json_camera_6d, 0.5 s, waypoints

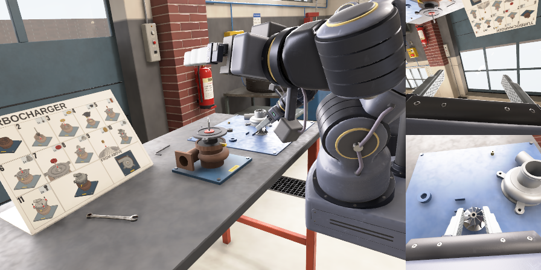R 242 -38 1176, -52 54 66, 61 -31 73, 35. L 33 -112 459, -52 -15 84, -85 -2 -53, 110. Base. Camera 394, -10 -94 -32
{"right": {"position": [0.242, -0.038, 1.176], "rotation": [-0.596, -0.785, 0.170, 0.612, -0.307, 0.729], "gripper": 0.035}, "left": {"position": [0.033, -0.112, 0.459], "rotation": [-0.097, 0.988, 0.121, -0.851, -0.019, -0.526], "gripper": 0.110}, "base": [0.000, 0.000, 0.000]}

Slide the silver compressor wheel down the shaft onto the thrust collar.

{"right": {"position": [0.221, -0.078, 1.144], "rotation": [-0.612, -0.776, 0.153, 0.582, -0.311, 0.751], "gripper": 0.028}, "left": {"position": [0.033, -0.113, 0.460], "rotation": [-0.097, 0.988, 0.121, -0.850, -0.019, -0.526], "gripper": 0.110}, "base": [0.000, 0.000, 0.000]}
